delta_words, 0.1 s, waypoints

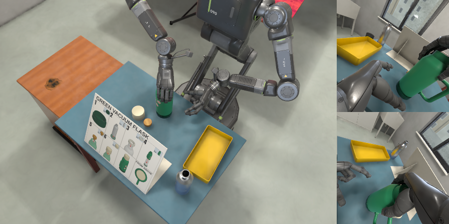R 17 1013 711, -7 100 1, 7 1 -100, 71, tips 17 1 125, 20 85 125, 3 89 125, -13 87 121, -27 84 109. L 113 1109 722, -93 36 -3, -3 0 100, 96, tips 15 12 123, 24 -106 124, 6 -106 125, -10 -41 66, -22 -39 59. Base. Camera 1926, 2 86 51, 100 -2 0

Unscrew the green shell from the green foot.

R left 1 down 9 away 10 ccw 27 close 15t501545494i500477497m501486498r501494500 L right 0 cw 1 tipleft 1 close 1t500500500i500500500m500501500r500500500l501500500 B500499500
